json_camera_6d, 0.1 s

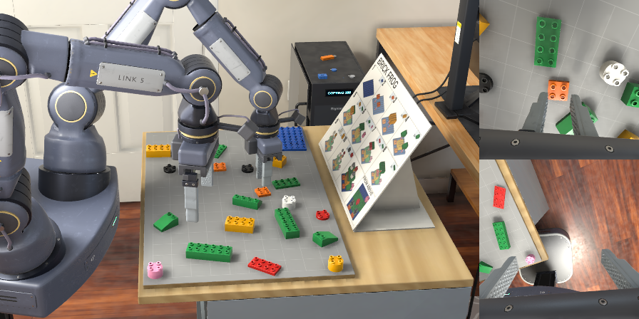R -70 65 1404, -1 87 49, -17 48 -86, 110. L 57 43 1915, -1 87 49, 32 47 -82, 29. Base. Camera 1031, 1 -87 -49
{"right": {"position": [-0.070, 0.065, 1.404], "rotation": [0.985, 0.092, -0.145, -0.172, 0.479, -0.861], "gripper": 0.110}, "left": {"position": [0.057, 0.043, 1.915], "rotation": [0.948, -0.148, 0.282, 0.318, 0.469, -0.824], "gripper": 0.029}, "base": [0.000, 0.000, 0.000]}

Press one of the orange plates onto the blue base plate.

{"right": {"position": [-0.070, 0.065, 1.404], "rotation": [0.985, 0.090, -0.146, -0.171, 0.479, -0.861], "gripper": 0.110}, "left": {"position": [0.057, 0.044, 1.916], "rotation": [0.948, -0.150, 0.281, 0.318, 0.468, -0.824], "gripper": 0.029}, "base": [0.000, 0.000, -0.001]}
